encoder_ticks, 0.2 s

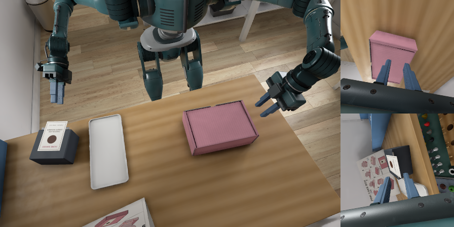R joints 100 145 -111 134 53 -22 -69, 284 -539 114, 86 -26 -43, -42 10 -90, 30. L joints 103 30 -98 68 118 -83 -58, 564 131 166, -4 -33 -94, 100 -9 -1, 30. Torso joints 369. Base. Camera 796 -254 724, -48 14 -87, 29 96 -1
3186,3696,788,3577,2653,1792,1267,30,3221,2386,928,2819,3390,1105,1386,30,369,0,0,2048

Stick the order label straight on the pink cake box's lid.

3292,3689,667,3524,2523,1856,1295,30,3221,2386,928,2818,3390,1105,1386,30,369,0,0,2048
